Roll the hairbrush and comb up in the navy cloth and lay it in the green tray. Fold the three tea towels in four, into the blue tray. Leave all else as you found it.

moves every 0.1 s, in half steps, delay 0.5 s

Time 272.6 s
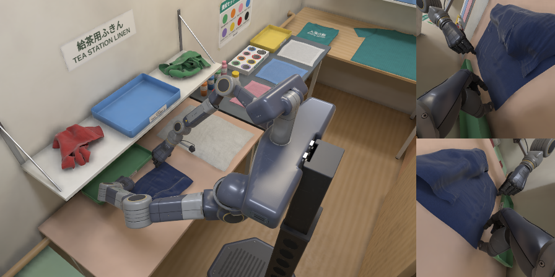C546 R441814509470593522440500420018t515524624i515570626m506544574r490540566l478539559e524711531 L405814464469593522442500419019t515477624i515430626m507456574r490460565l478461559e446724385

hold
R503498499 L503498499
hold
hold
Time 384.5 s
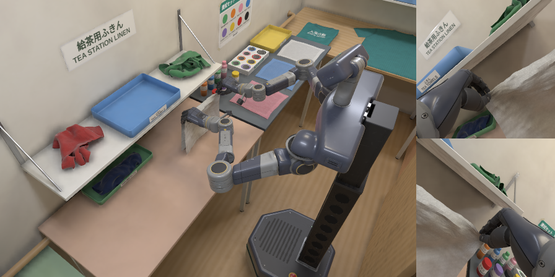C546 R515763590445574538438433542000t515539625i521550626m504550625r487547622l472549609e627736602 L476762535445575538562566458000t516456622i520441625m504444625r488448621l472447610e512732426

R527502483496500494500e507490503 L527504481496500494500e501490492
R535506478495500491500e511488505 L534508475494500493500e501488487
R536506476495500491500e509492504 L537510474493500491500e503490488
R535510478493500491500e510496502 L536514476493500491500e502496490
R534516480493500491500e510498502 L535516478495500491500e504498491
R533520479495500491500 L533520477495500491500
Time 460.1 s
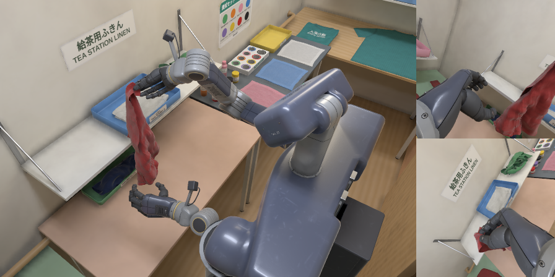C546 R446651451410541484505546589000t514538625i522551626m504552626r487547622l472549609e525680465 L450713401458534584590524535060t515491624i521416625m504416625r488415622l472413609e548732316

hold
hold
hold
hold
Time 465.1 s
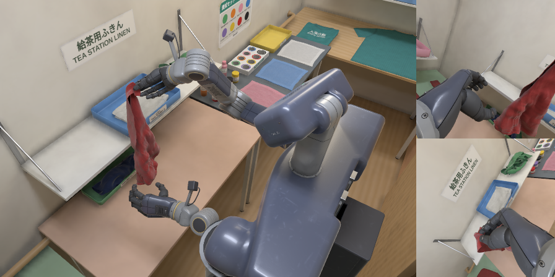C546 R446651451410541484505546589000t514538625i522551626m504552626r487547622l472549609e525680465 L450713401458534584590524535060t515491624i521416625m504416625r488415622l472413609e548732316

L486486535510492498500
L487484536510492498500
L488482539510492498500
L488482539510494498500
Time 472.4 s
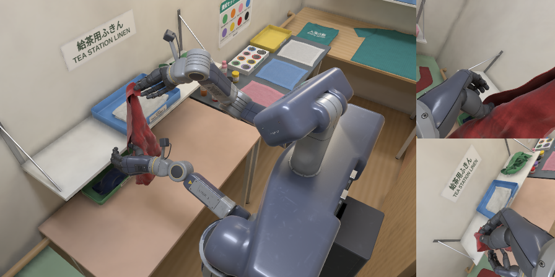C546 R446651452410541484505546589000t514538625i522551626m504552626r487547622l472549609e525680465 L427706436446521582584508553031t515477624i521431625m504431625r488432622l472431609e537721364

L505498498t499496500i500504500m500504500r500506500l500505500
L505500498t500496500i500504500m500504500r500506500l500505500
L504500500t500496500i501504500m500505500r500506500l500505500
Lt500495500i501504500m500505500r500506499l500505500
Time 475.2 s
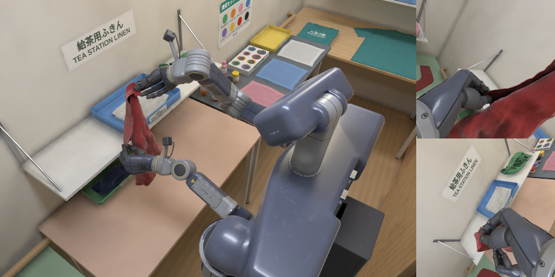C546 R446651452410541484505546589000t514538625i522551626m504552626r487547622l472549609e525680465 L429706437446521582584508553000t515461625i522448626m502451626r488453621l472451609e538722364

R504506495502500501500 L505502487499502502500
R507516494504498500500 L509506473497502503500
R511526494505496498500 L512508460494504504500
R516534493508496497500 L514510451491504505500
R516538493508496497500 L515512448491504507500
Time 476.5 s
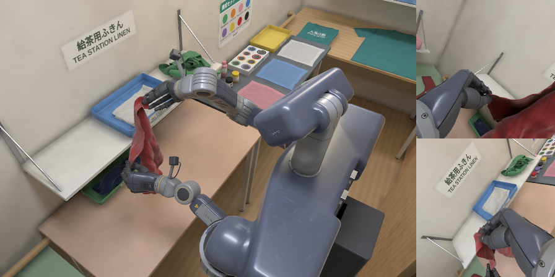C546 R451666451412545483501536593000t514538625i522551626m504552626r487547622l472549609e533691467 L435711419450526583587521545000t515461625i522448626m502451626r488453621l472451609e539733342

R518536499512492496500e534528501 L510504461485508511500
R518530499512492496500e530522501 L505504472482508512500
R513522499510494498500e523516501 L501500483484510513500
R510516498507496499500e519510501 L496498490485510511500
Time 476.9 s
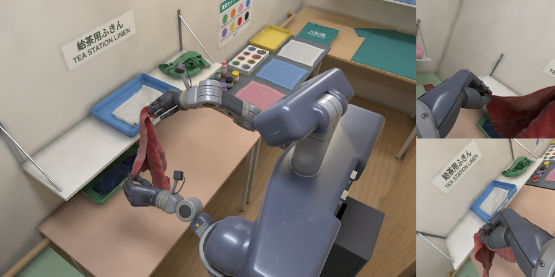C546 R455676450415549483497528596000t514538625i522551626m504552626r487547622l472549609e539698467 L438713407453531583587532537000t515461625i522448626m502451626r488453621l472451609e535738324

R510516498505498498500 L495496491485508511500
R510514498505498498500 L497494492485508511500
R512512498505498498500 L499494493485510511500
R513512499505498498500 L500492494484510513500
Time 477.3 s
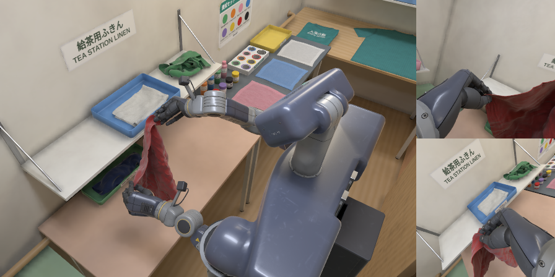C546 R458682450417552483493521598000t514538625i522551626m504552626r487547622l472549609e546703467 L439714402456536582586543528000t515460625i522448626m502451626r488453621l472451609e538737318

R512512498504496500500 L499490493482508512500
R509512499504496500500 L498488495482508512500
R509512499505498498500 L497488497485510511500
R509510499505498498500 L497488497485510511500
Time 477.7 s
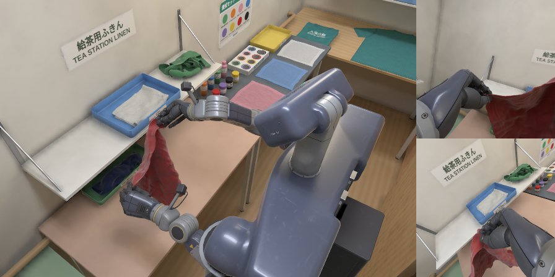C546 R460686450418555483491516598000t514538625i522551626m504552626r487547622l472549609e550706467 L438713401458543580583554515000t515460625i522448626m502451626r488453621l472451609e533738315

R509510499505498498500 L498486495484508513500
R510508498505496498500 L498484495484508513500
R511508500504496500500 L497482497485510511500
R511508500504498500500 L498480499485510511500
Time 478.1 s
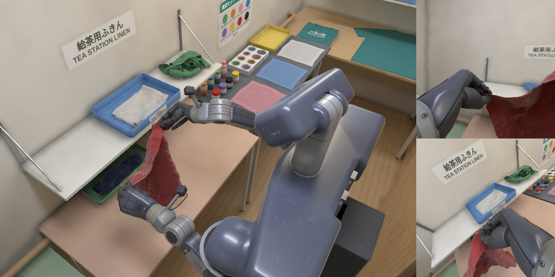C546 R462689450419556483489513599000t514538625i522551626m504552626r487547622l472549609e553708467 L437712400459548578579561503000t515460625i522448626m502452626r488453621l472451609e529739313

R509506499507498499500 L498478499484510513500t504468485
R506506500505498498500 L496478498484510513500
R506506500505498498500 L496478498485508511500
R507504499505496498500 L496476500485508511500
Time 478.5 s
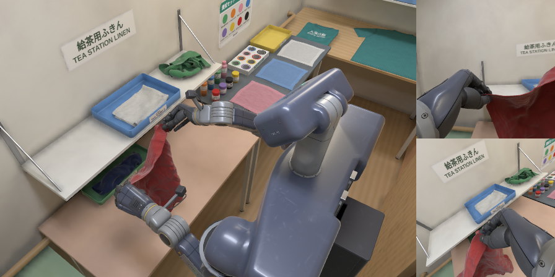C546 R464691451420557484487510599000t514538625i522551626m504552626r487547622l472549609e557710467 L436709400460554574573568490000t515460625i522448626m502452626r488453621l472451609e524740313

R507502499504496500500e514498503 L494474500484510513500
R506502500504498500500 L493472501484510513500
R506502502505498498500 L495470502485508511500
R504502502505498498500 L495472502485508509500
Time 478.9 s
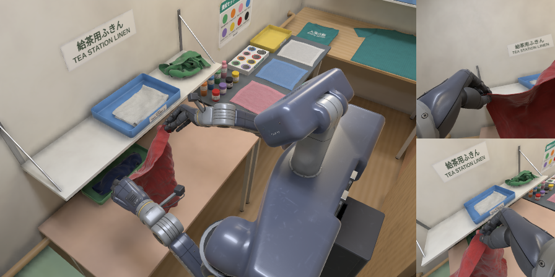C546 R465693451421560485485505599000t514538625i522551626m504552626r487547622l472549609e559711466 L435703400460560569565572475000t515460625i522448626m502452626r488453621l472451609e518741316

R504500500504498500500 L495476502488506508500
L496480500491506507500
R503498499502498501500 L498486499493504506500
L501492498
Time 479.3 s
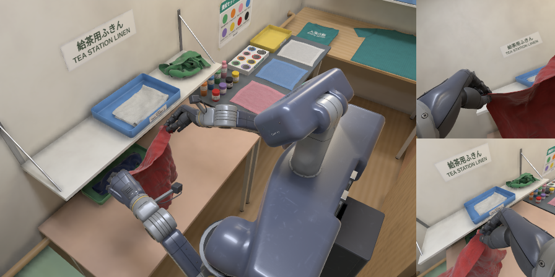C546 R466694452422561485483502599000t514538625i522551626m504552626r487547622l472549609e562711467 L433698401459564565556574462000t515460625i522448626m502452626r488453621l472451609e507742320

hold
hold
hold
hold
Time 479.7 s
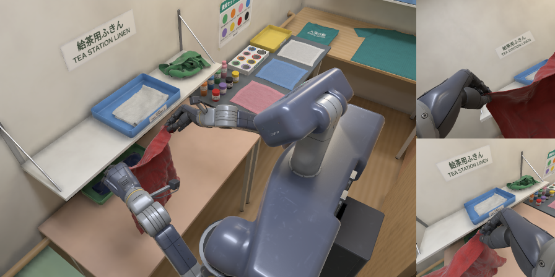C546 R466694452422561486482500598000t514538625i522551626m504552626r487547622l472549609e563711467 L432694401458567562551573455000t515460625i522448626m502452626r488453621l472451609e499741323

hold
hold
hold
hold
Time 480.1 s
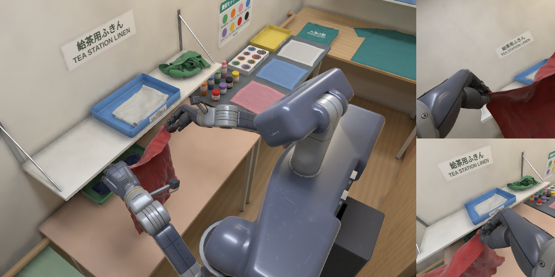C546 R467694452422561485482500598000t514538625i522551626m504552626r487547622l472549609e563711467 L432694401458567562551573455000t515460625i522448626m502452626r488453621l472451609e499741323

hold
hold
hold
hold
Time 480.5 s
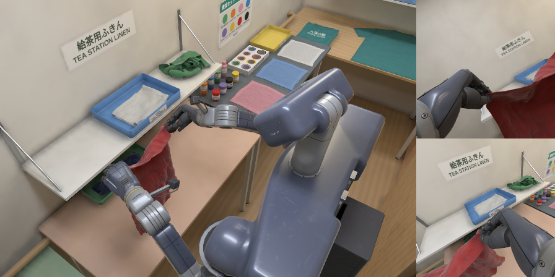C546 R467694452422561485482500598000t514538625i522551626m504552626r487547622l472549609e563711467 L432694401458567562551573455000t515460625i522448626m502452626r488453621l472451609e499741323

hold
hold
hold
hold
hold
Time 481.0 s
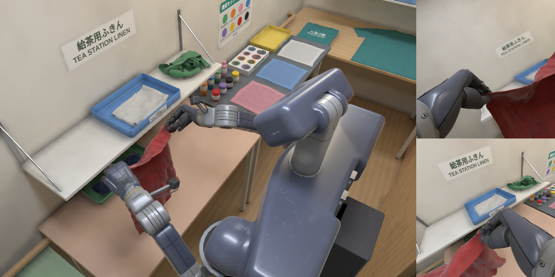C546 R467694452422561485482500598000t514538625i522551626m504552626r487547622l472549609e563711467 L432694401458567562551573455000t515460625i522448626m502452626r488453621l472451609e499741323

hold
hold
hold
R503492499 L501488498499500502500
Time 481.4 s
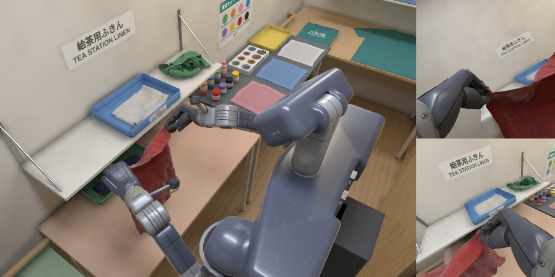C546 R467694452422561485482500598000t514538625i522551626m504552626r487547622l472549609e563711467 L432694401458567562551573455000t515460625i522448626m502452626r488453621l472451609e499741323

R504484500 L502478496498500504500
R504476500 L502466496498498506500
R504470500499500502500 L500456496500498506500
R504466502 L500452496499498508500
R504468502e489476515 L500454494497498507500
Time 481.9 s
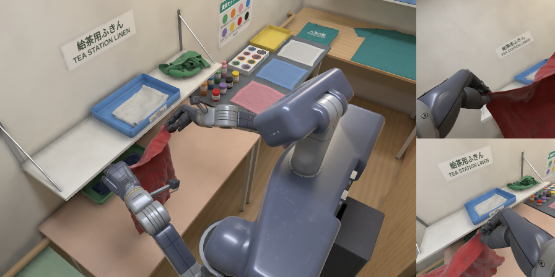C546 R467694452422561485482500598000t514538625i522551626m504552626r487547622l472549609e563711467 L432694401458567562551573455000t515460625i522448626m502452626r488453621l472451609e498740323

R506468502501500503500e491476511 L502452494497496507500
R506466502e493480512 L502452494497496507500
R504470500 L502458496498498506500
R504474500499500502500 L500464496500498506500
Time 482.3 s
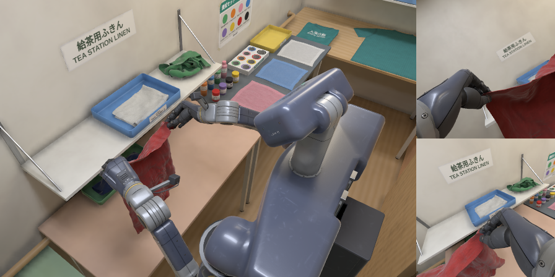C546 R467689453422561485482500598000t514538625i522551626m504552626r487547622l472549609e560707469 L432686401455565561548575455000t515460625i522448626m502452626r488453621l472451609e490738327

R504480500 L500472496
R503486499 L502480496499500502500
L502490496499500502500
hold
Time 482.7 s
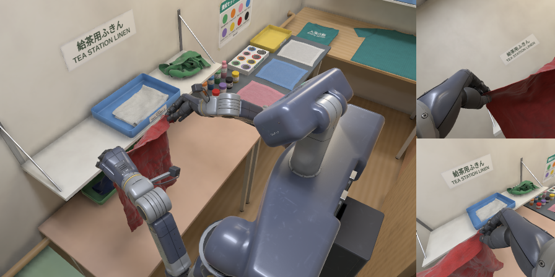C546 R468681454421560486482500598000t514538625i522551626m504552626r487547622l472549609e558702472 L431675400450564558545577454000t515460625i522448626m502452626r488453621l472451609e480734331

R503498499
hold
hold
hold
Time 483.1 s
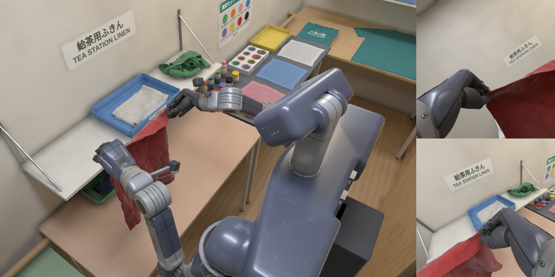C546 R468678454421559485482500598000t514538625i522551626m504552626r487547622l472549609e557701472 L431670400448563557543578454000t515460625i522448626m502452626r488453621l472451609e476731333

Le487494484
Le471488464
Le463484452
Le462480450
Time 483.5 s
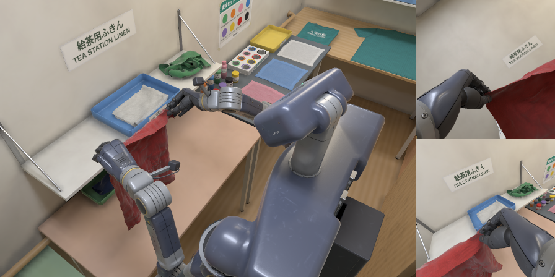C546 R468678454421559485482500598000t514538625i522551626m504552626r487547622l472549609e557701472 L431670400447563557543578454000t515460625i522448626m502452626r488453621l472451609e476731333

Le461474447
Le460470445
Le461464443
Le461458443
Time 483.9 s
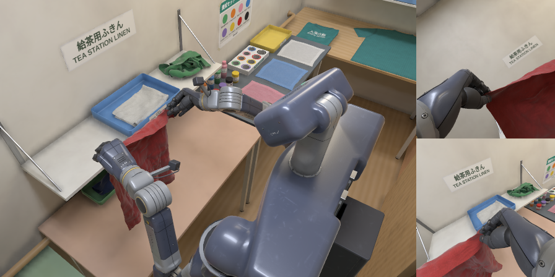C546 R468678454421559485482500598000t514538625i522551626m504552626r487547622l472549609e557701472 L431670400447563557543578454000t515460625i522448626m502452626r488453621l472451609e471730327

Le463452444
Le463444442
Le463438442
Le466432445
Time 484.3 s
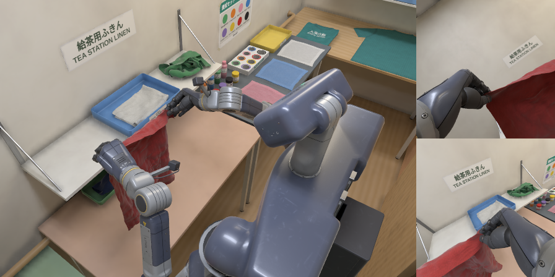C546 R468678454421559485482500598000t514538625i522551626m504552626r487547622l472549609e557701472 L431670400447563557543578454000t515460625i522448626m502452626r488453621l472451609e462723314

Le469426448
L503500499e480442464
hold
hold
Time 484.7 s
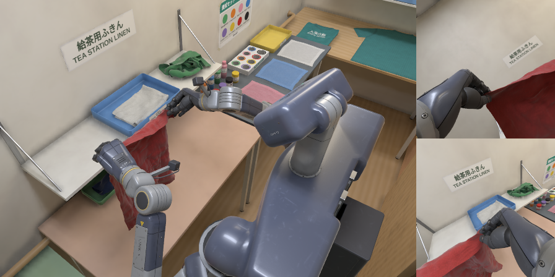C546 R468678454421559485482500598000t514538625i522551626m504552626r487547622l472549609e557701472 L431670400447563557543578454000t515460625i522448626m502452626r488453621l472451609e454712301

hold
hold
hold
hold
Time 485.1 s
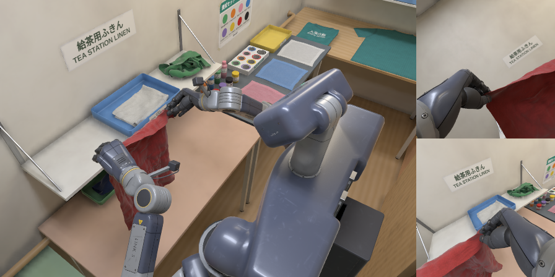C546 R468678454421559485482500598000t514538625i522551626m504552626r487547622l472549609e557701472 L431670400447563557543578454000t515460625i522448626m502452626r488453621l472451609e450700294

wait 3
B498500500
B488499500
B472497500
L512494492500500500500 B459495500
B454494500
B458495500
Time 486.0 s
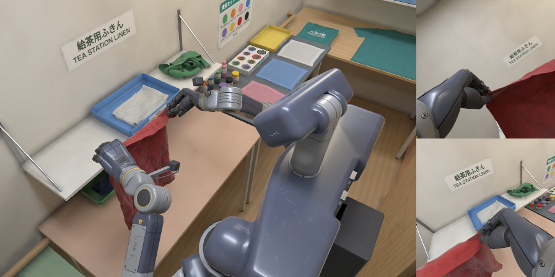C546 R468678454421559485482500598000t514538625i522551626m504552626r487547622l472549609e557701472 L431671400448563557543578454000t515460625i522448626m502452626r488453621l472451609e450701294

B470497500
B487499500
hold
hold
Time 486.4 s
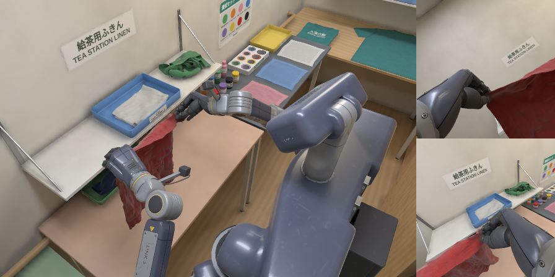C546 R482678447421559485482500598000t514538625i522551626m504552626r487547622l472549609e571701465 L445670392448563557543577454000t515460625i522448626m502452626r488453621l472451609e464700286

hold
hold
hold
hold
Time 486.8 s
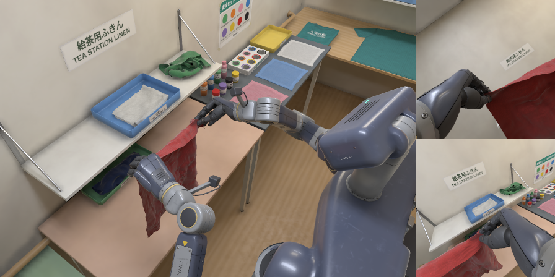C546 R490678443421559485482500598000t514538625i522551626m504552626r487547622l472549609e578701461 L452670388448563557543578454000t515460625i522448626m502452626r488453621l472451609e471700283

hold
hold
hold
R497500501 L497502501
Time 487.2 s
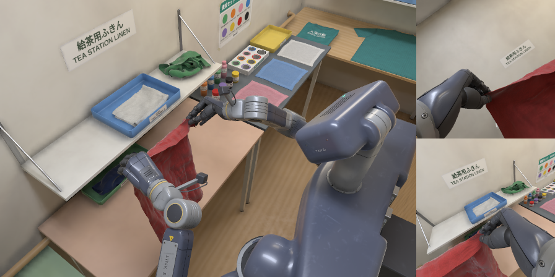C546 R488678443421559485482500598000t514538625i522551626m504552626r487547622l472549609e578701461 L451671389448563557543577454000t515460625i522448626m502452626r488453621l472451609e471700282

hold
R509498495 L509498493
R509510495e500514500 L509508495e500512500
R505524498e500528500 L505524498e497526501
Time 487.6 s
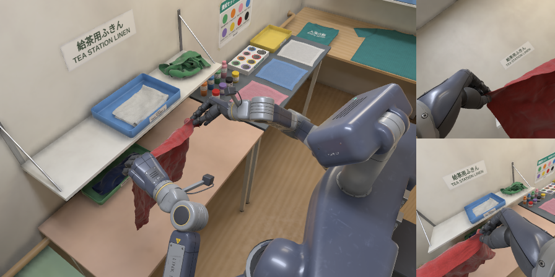C546 R488678443421559485482500598000t514538625i522551626m504552626r487547622l472549609e578701461 L451671389448563557543577454000t515460625i522448626m502452626r488453621l472451609e471700283

R499538502e500538500 L499536502e498538504
R497546501e503546497 L497546501e504546502
R500548500e504548495 L500548500e505548498
R503542497e503544499 L503542497e503544499
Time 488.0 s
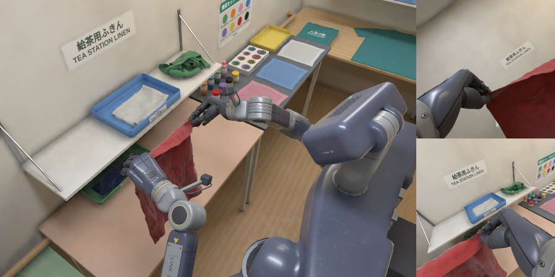C546 R490680443421559485482500598000t514538625i522551626m504552626r487547622l472549609e578702461 L453672388448563557543578454000t515460625i522448626m502452626r488453621l472451609e471702282

R505536498e500540500 L505538498e500540500
R505536498e500540500 L505538498e500540500
R503536499e499538502 L503536499e497536501
R501540498e500540500 L501540498e499540502
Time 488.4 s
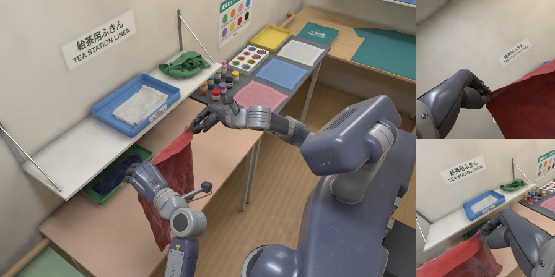C546 R489690443421559485482500598000t514538625i522551626m504552626r487547622l472549609e579712461 L452683389448563557543577454000t515460625i522448626m502452626r488453621l472451609e472711282

R501538498e498540499 L500538500e499540502
R503536499e500538500 L503536499e499538502
R503536499e500538500 L505534498e497536501
R503538499e500540500 L503538497e500540500
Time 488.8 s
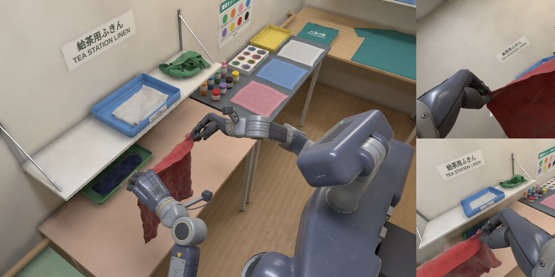C546 R489698443421559485482500598000t514538625i522551626m504552626r487547622l472549609e579720461 L452690388448563557543578454000t515460625i522448626m502452626r488453621l472451609e472720282

R503538499e500540500 L503538499e499540502
R503536499e500538500 L503536499e497538501
R503536499e499538502 L503536499e497536501
R503530499e495534502 L503532499e495532502
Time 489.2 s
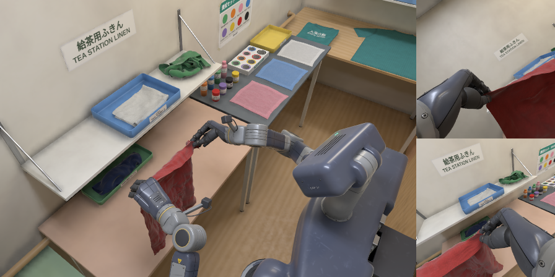C546 R489706443421559485482500598000t514538625i522551626m504552626r487547622l472549609e579729461 L452699389448563557543577454000t515460625i522448626m502452626r488453621l472451609e472729282

R503520499e494524504 L503520499e492522503
L501506498e495508502
hold
hold
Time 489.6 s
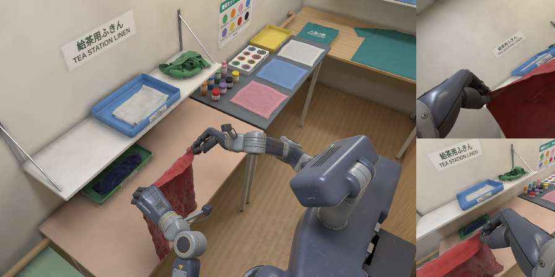C546 R489715443421559485482500598000t514538625i522551626m504552626r487547622l472549609e579738461 L452708388448563557543578454000t515460625i522448626m502452626r488453621l472451609e472738282

hold
hold
hold
hold
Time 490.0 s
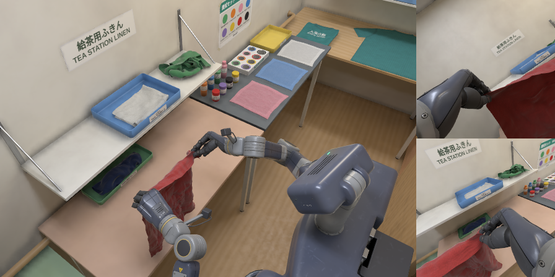C546 R489717443421559485482500598000t514538625i522551626m504552626r487547622l472549609e578741461 L452710389448563557543577454000t515460625i522448626m502452626r488453621l472451609e471740283

hold
hold
hold
hold
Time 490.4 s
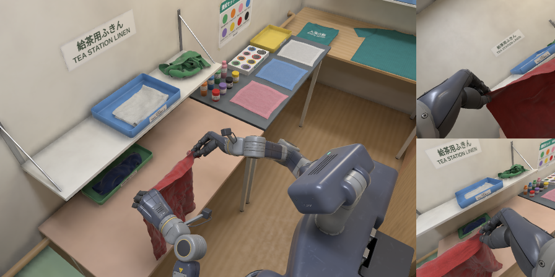C546 R489718443421559485482500598000t514538625i522551626m504552626r487547622l472549609e578741461 L452710388448563557543577454000t515460625i522448626m502452626r488453621l472451609e471740282

hold
hold
hold
hold
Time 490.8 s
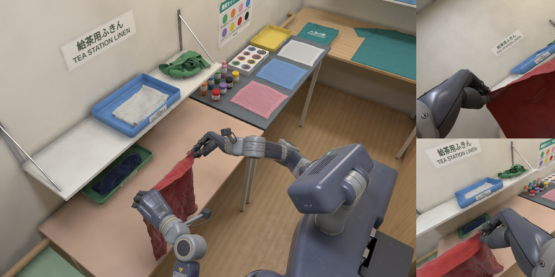C546 R489718443421559485482500598000t514538625i522551626m504552626r487547622l472549609e578741461 L452710388448563557543577454000t515460625i522448626m502452626r488453621l472451609e471740282

hold
hold
hold
hold
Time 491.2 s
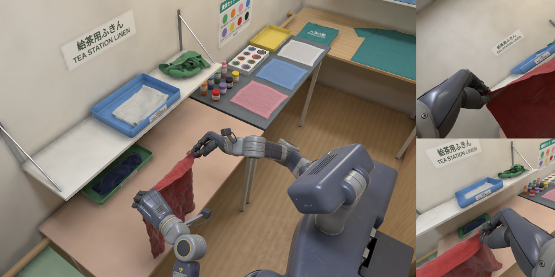C546 R489718443421559485482500598000t514538625i522551626m504552626r487547622l472549609e578741461 L452710388448563557543577454000t515460625i522448626m502452626r488453621l472451609e471740282

hold
hold
hold
hold
